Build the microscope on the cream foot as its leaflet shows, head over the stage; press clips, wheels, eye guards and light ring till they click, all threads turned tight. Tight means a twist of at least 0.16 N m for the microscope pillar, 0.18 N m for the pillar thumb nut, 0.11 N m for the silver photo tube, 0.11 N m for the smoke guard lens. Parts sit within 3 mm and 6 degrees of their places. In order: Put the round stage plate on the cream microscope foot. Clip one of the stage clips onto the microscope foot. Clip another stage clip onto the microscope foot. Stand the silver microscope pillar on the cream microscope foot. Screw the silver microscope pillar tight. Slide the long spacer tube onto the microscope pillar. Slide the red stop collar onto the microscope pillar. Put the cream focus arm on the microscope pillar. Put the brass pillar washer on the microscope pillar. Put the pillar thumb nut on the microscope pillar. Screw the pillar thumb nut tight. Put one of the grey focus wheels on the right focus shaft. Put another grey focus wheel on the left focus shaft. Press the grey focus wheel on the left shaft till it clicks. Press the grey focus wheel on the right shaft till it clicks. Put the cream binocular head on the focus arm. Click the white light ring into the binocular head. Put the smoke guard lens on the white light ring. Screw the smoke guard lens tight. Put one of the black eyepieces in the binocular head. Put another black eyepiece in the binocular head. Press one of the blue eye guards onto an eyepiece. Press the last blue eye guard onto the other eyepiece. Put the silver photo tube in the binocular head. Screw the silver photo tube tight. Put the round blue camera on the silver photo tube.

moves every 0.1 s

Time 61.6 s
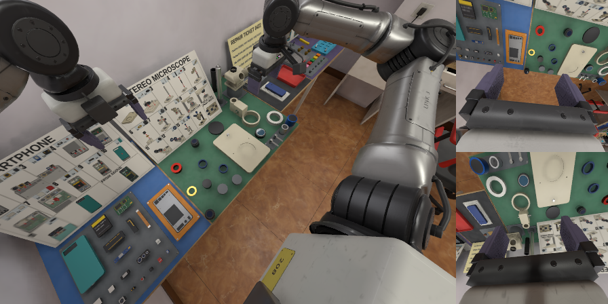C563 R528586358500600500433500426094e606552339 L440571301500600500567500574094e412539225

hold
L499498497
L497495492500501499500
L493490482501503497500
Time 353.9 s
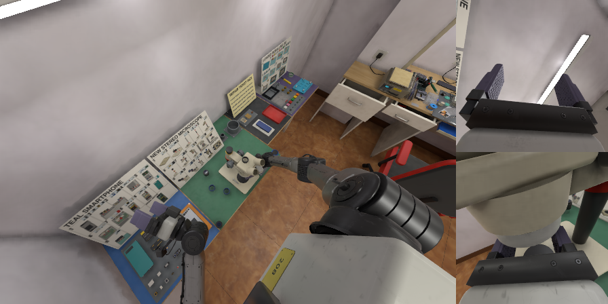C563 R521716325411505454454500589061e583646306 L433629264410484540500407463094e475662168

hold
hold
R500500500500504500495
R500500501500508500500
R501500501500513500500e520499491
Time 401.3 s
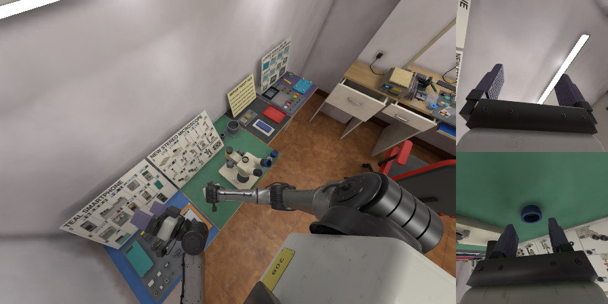C563 R474733308486591540406500467056e556659280 L433628264410484540500407463094e475662168

R499509504
R497515507
R496518508
R497515507
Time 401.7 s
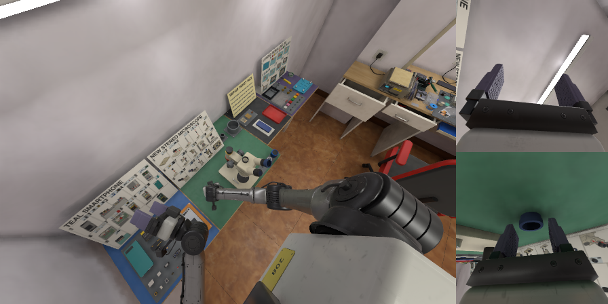C563 R473739311486591540406500467056e551659280 L433628264410484540500407463094e475662168

R499510505
R500505502
hold
hold
R500500500500500500470
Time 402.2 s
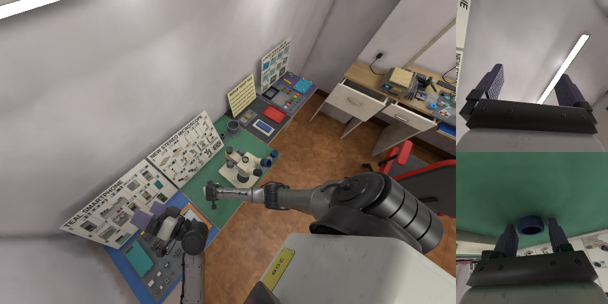C563 R473741312486591540406500467056e549659281 L433628264410484540500407463094e475662168

hold
hold
hold
hold
hold
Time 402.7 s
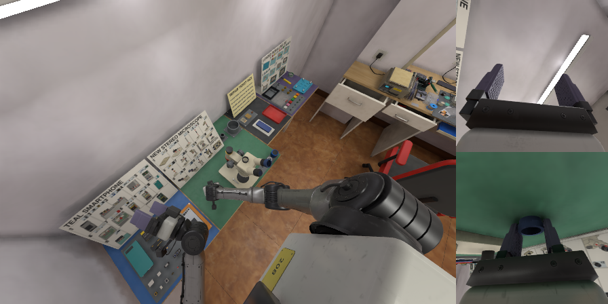C563 R473741312486591540406500467040e549659281 L433628264410484540500407463094e475662168

hold
hold
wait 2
R499494499
R499487496500499500500
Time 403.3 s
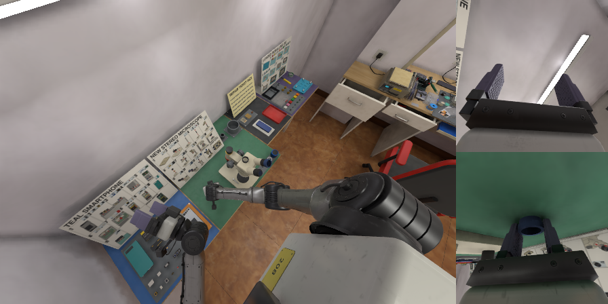C563 R473740311486591540406500467039e550659281 L433628264410484540500407463094e475662168

R498474490502497499500e515501503
R498462483504493498500e520501503
R501451477507485497500
R505447472511478496500
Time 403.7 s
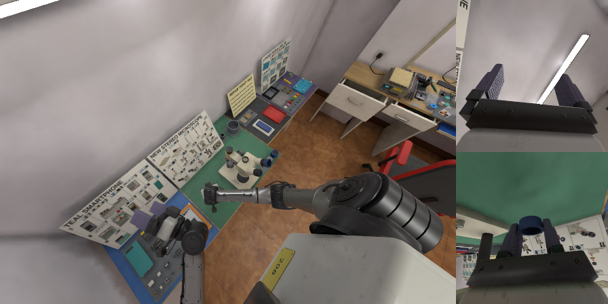C563 R472725305484589543410504457039e558659282 L433628264410484540500407463094e475662168

R514446471515471496500
R520449471518467496500e541491519
R527452474520464498500e546486526
R531456476521463501500e549481529
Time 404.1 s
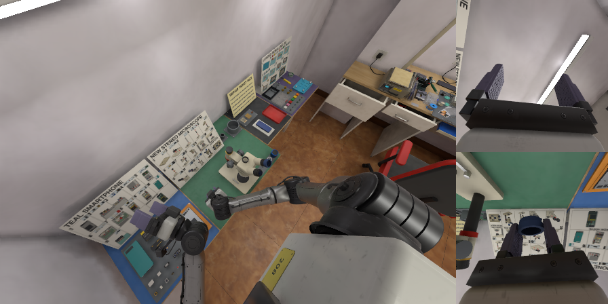C563 R480704293466578552437522425039e574656289 L433628264410484540500407463094e475662168

R536459478520462504500e553474533
R539461480519463506500e555466535
R544462484518464509500e557457536
R548463486516465510500
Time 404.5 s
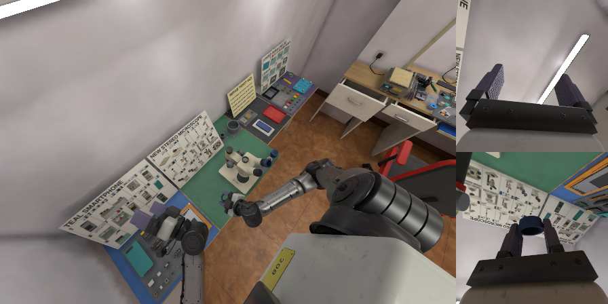C563 R496687285434560545478542412039e597643303 L433628264410484540500407463094e475662168

R552465492513469510500
R554467498510475509500
R554468507506484506500
R553470516503491503500
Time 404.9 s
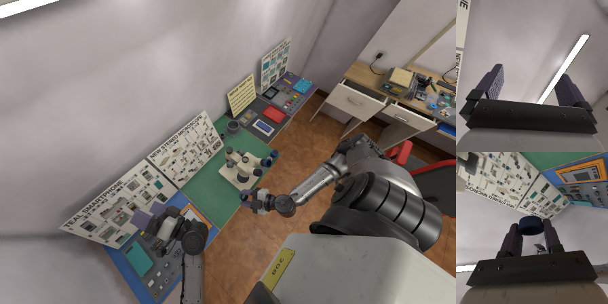C563 R518673284415547526503553415039e617617315 L433628264410484540500407463094e475662168

R549471528
R543473537
R531479540
R519486537
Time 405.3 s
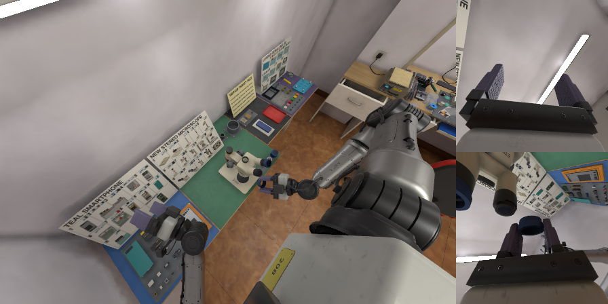C563 R535662297414546524505554416039e624588325 L433628264410484540500407463094e475662168

R508494526500500501500
R502500515
R499502506
hold
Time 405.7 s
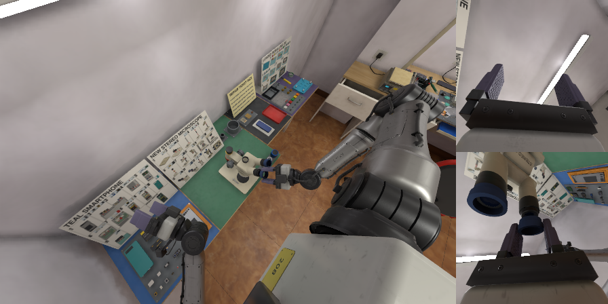C563 R537661305414545523505554416039e623582327 L433628264410484540500407463094e475662168

hold
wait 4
R499501501
R498503502
R496505503501499500500
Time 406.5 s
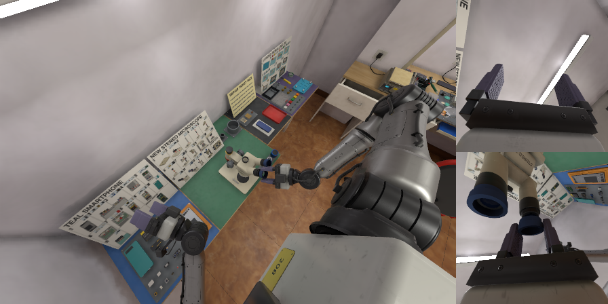C563 R537662305414545524505554416039e623582327 L433628264410484540500407463094e475662168

R496505503
R497504503
R498503501
hold
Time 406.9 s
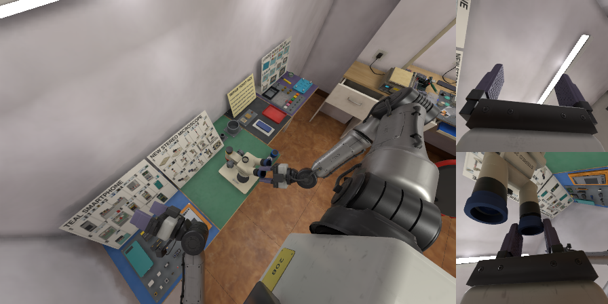C563 R535663306413545523506554416039e623584326 L433628264410484540500407463094e475662168

hold
hold
hold
R499501501
R498502501
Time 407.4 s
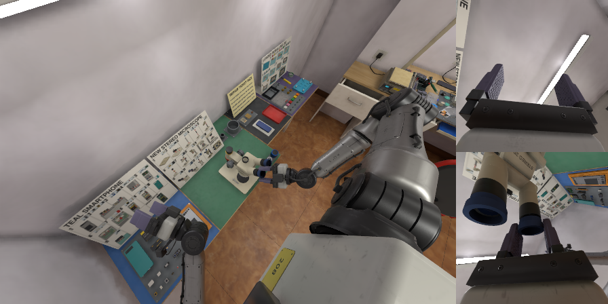C563 R535664307414545523506554416039e623585326 L433628264410484540500407463094e475662168

R497504502
R497505503
R497505503
hold
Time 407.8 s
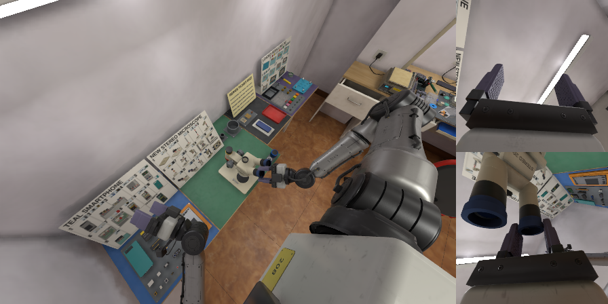C563 R534665307413544523505555416039e623586326 L433629264410484540500407463094e475662168

hold
R498503502
R499502501
R500501501
R500500500
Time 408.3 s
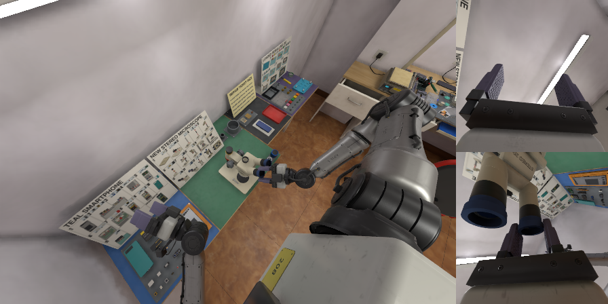C563 R534664307413544523505555416039e623586326 L433628264410484540500407463094e475662168

hold
hold
R500500500500500500510
hold
hold
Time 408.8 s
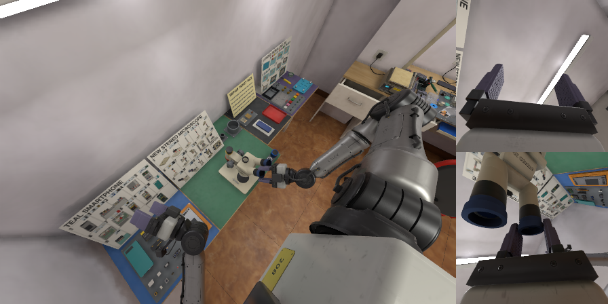C563 R534664307414545523506555416040e623586326 L433628264410484540500407463094e475662168

hold
hold
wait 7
R505498499
R511495498
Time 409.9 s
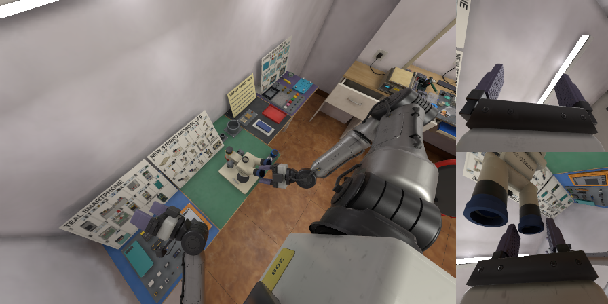C563 R535664307414545523506555416049e623585326 L433628264410484540500407463094e475662168

R521493499502501499500
R530493503504502497500
R540497516511503491500
R547502531517504485500
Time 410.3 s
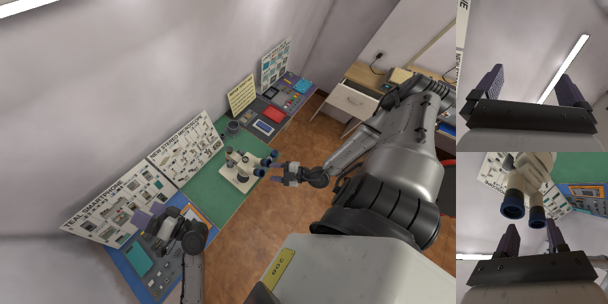C563 R549662311419549531508563423049e623575328 L433628264410484540500407463094e475662168

R549505544520504476500
R548506550520503469500
R542506551517501463500
R537506549513500460500
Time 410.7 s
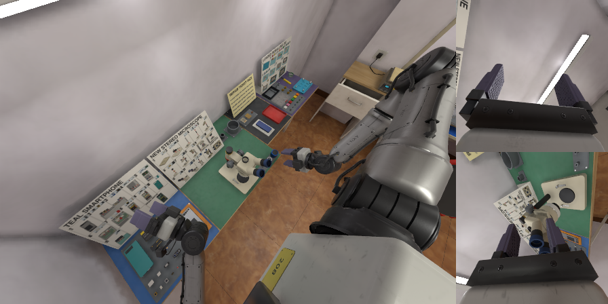C563 R568664331446569548537571440049e620560330 L433628264410484540500407463094e475662168

R531507544508499461500
R527509539504501464500
R523513534500504467500
R520516530497507470500
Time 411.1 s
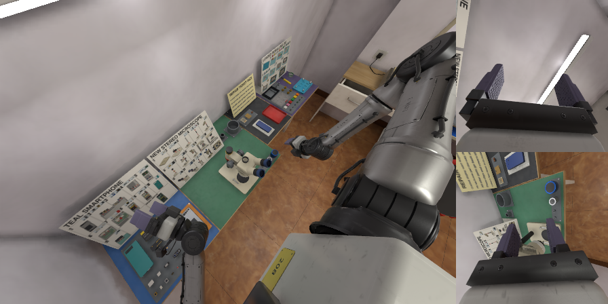C563 R579669346486584553566548442049e617555332 L433628264410484540500407463094e475662168

R516522526493510476500
R512529523489512482500
R506538517484513489500
R499546512480513496500
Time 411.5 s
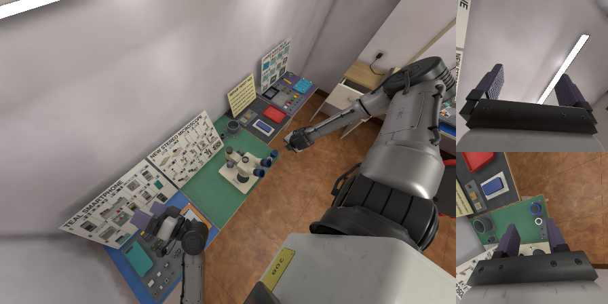C563 R583679355512590541565524428049e619567332 L433628264410484540500407463094e475662168

R491553506478510503500
R484558502479506508500e505573480
R477562498482503510500e493573482
R473563497485500510500e483572483
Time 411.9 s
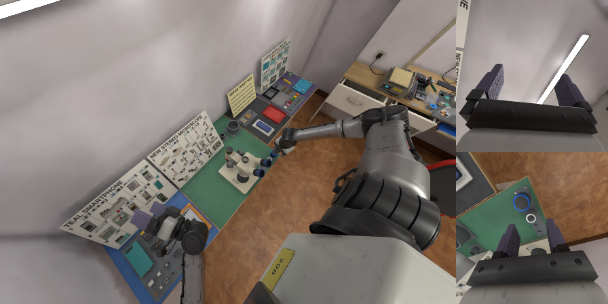C563 R576706356506599508555504417049e621597324 L433629264410484540500407463094e475662168

R474560495489499508500
R478553496494499505500
R486538498498499502500
R493522499
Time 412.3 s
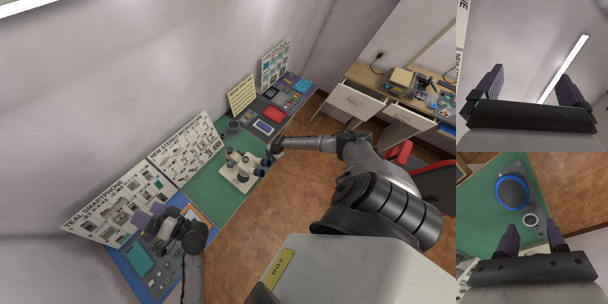C563 R568726355500600500556500417049e612620318 L433628264410484540500407463094e475662168

R499509500
hold
hold
hold
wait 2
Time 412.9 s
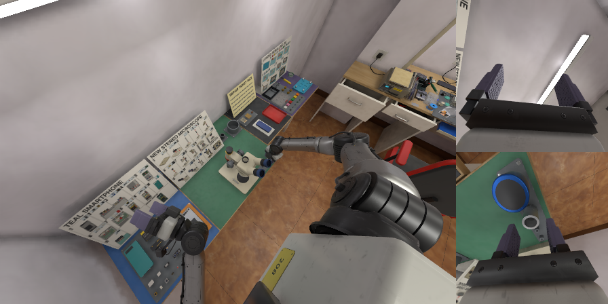C563 R568727355500600500556500417049e610622317 L433628264410484540500407463094e475662168

R501504501
R502509502
R501516502
R500520502
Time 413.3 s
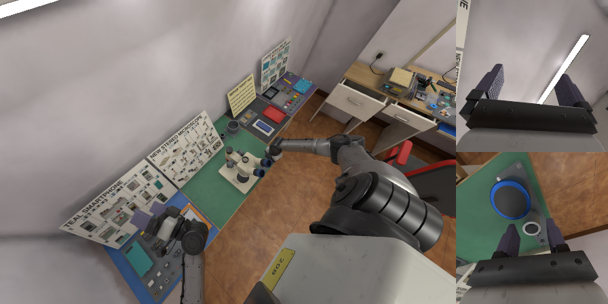C563 R568732355500600500556500417049e608624316 L433628264410484540500407463094e475662168

R500517501
R500511500
R501505500
hold
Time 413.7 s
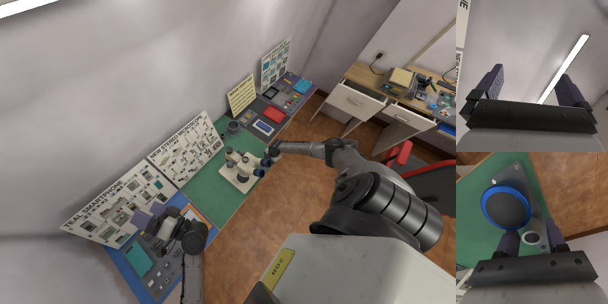C563 R568736356500600500556500417049e605628315 L433628264410484540500407463094e475662168

hold
R500500500500500500476
hold
hold
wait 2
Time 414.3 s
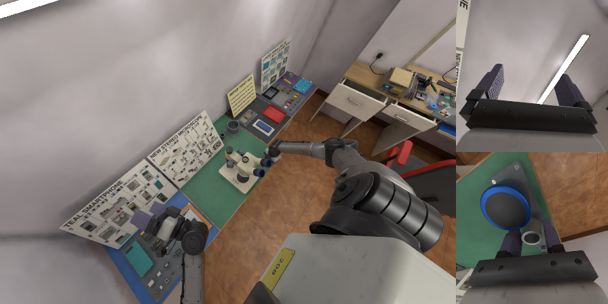C563 R568736356500600500556500417036e605629315 L433628264410484540500407463094e475662168

hold
hold
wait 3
R500495500
R500488500
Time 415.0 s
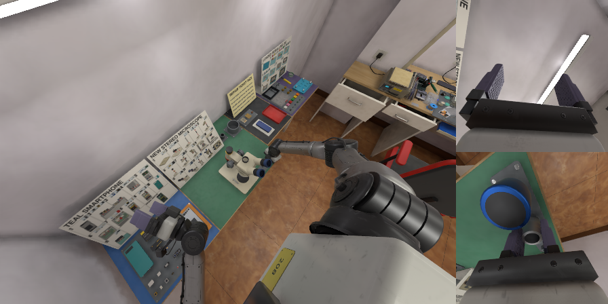C563 R568735355500600500556500417031e605628315 L433628264410484540500407463094e475662168

R499476500500498500500
R497463498499496500500
R494450496500492500500
R491441494500488500500
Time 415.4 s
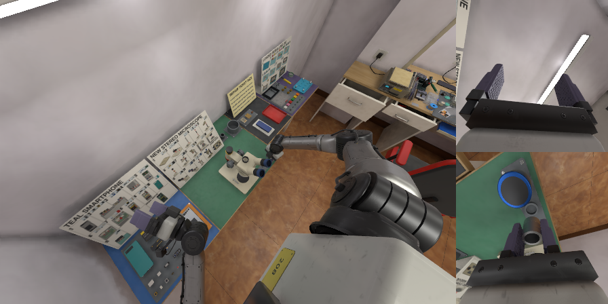C563 R568724355500600500559500420031e613617319 L433628264410484540500407463094e475662168

R487437491500485501500
R484436490500482501500
R481437488500477501500
R477439486501472501500
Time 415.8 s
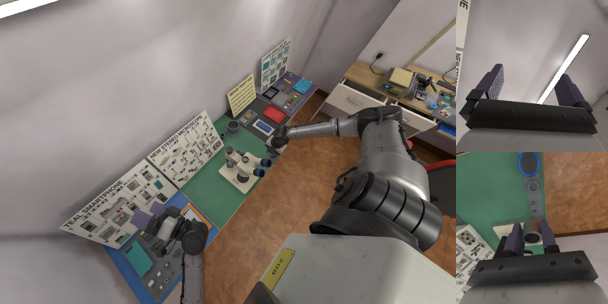C563 R561695350499600502579502439031e619596326 L433628264410484540500407463094e475662168

R473442484502468502500
R470446483502465502500
R468452481502462500500
R465459481501459499500
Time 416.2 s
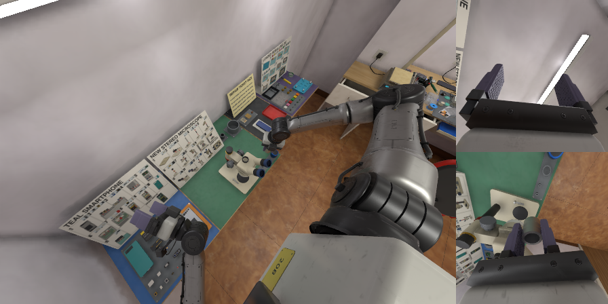C563 R549673343497600504599504483031e619583330 L433628264410484540500407463094e475662168

R463468480500457499500
R462476479499457498500
R461484479499457497500
R461492481499459497500
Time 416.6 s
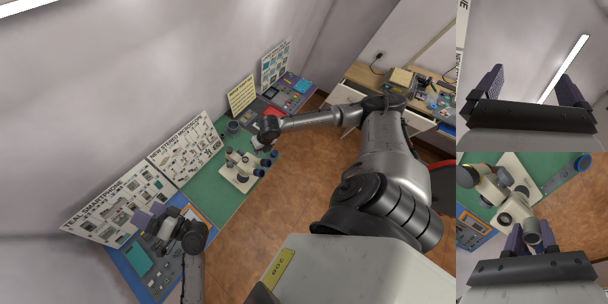C563 R534662335498600502590501543031e614594331 L433628264410484540500407463094e475662168

R464501484499465498500
R470508487499474499500
R480511492500485499500
R490510496500494500500
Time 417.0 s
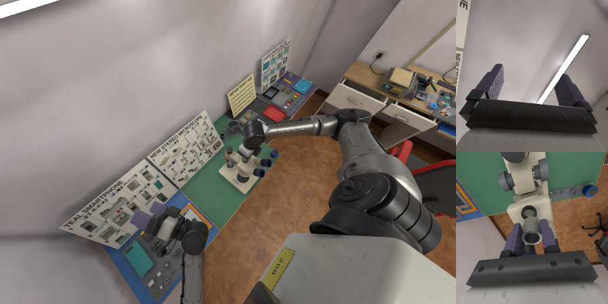C563 R522664329500600500567500574031e603608332 L433628264410484540500407463094e475662168

R497506499
hold
R500500500500500500500
hold
hold
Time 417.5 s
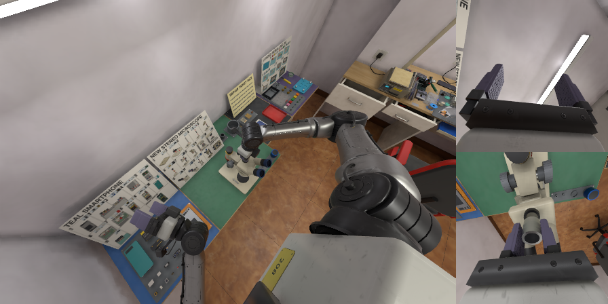C563 R521665329500600500566500575031e602610331 L433628264410484540500407463094e475662168

hold
hold
R499502501
R499504501
R499506501
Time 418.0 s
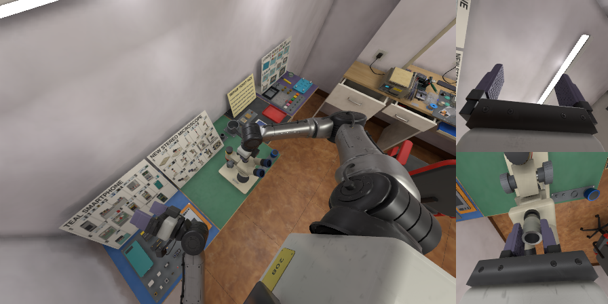C563 R521666329500600500566500575031e602610331 L433628264410484540500407463094e475662168

R500507501
R500506501
R500504500
hold
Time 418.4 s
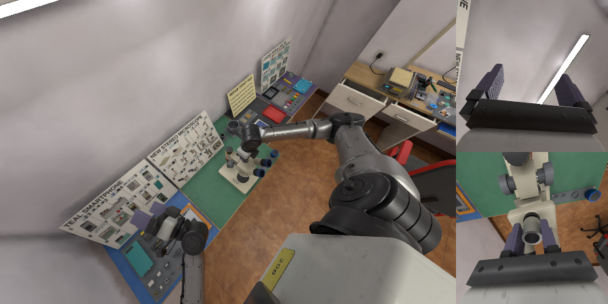C563 R521669329500600500566500575031e602611331 L433628264410484540500407463094e475662168

hold
hold
hold
R500500500500504500500
R500500501500524500500
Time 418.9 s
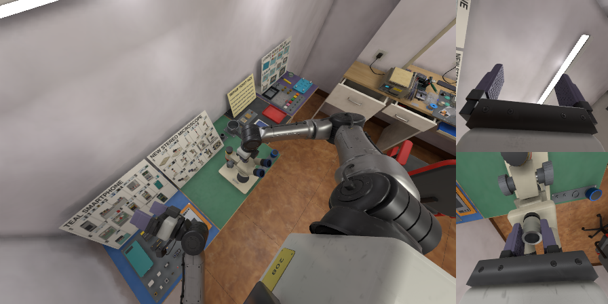C563 R521669329500600500570500572031e602611331 L433628264410484540500407463094e475662168

R500501501500546500500
R500501500500558500500e501514490
R500501500500560500500
R500501500500561500500
